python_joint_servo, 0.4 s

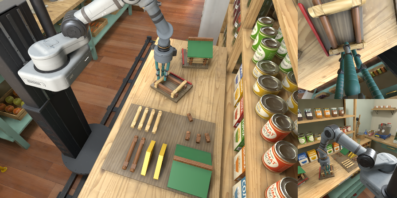R joints -65 42 55 96 -9 34 8, 494 302 57, 1 0 -100, 12 -99 0, 30. Torso joints 843. Base. Camera 668 -496 814, -20 61 -76, 95 30 -1
arm.servo_j([-1.136, 0.725, 0.955, 1.672, -0.152, 0.590, 0.144])
arm.gripper.move(0.030)
torso.move(0.843)
base.move(0.000, 0.000, 0.000)

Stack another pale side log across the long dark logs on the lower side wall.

arm.servo_j([-1.127, 0.719, 0.958, 1.668, -0.136, 0.601, 0.121])
arm.gripper.move(0.045)
